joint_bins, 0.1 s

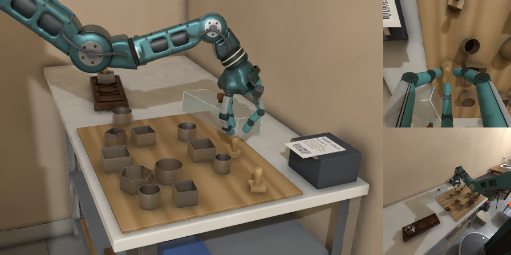R joints 59 44 63 -12 -69 -162, 368 -514 90, 0 0 -100, -24 97 0, 29, tips 0 -23 152, 20 12 153, -20 11 152. Torso joints 667. Camera -629 -808 541, 85 35 -40, 39 -92 2

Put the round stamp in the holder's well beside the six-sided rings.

127 126 123 125 136 132 42 128 131 128 124 125 128 131 127 128 128
